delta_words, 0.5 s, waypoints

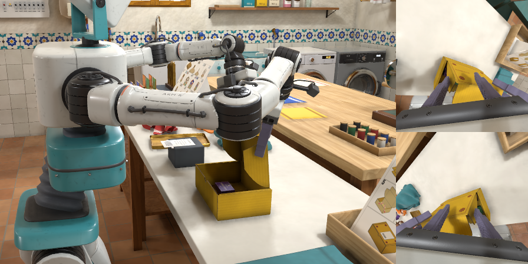R 181 375 1142, -10 92 39, -32 34 -88, 76. L 139 374 1302, 11 91 -39, 71 -35 -62, 76. Base. Camera 578, 0 29 96, 100 -1 0

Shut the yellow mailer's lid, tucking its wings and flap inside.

R left 46 down 39 near 12 tipaway 0 close 1 L left 46 down 40 near 12 tipaway 0 close 1 B500500500
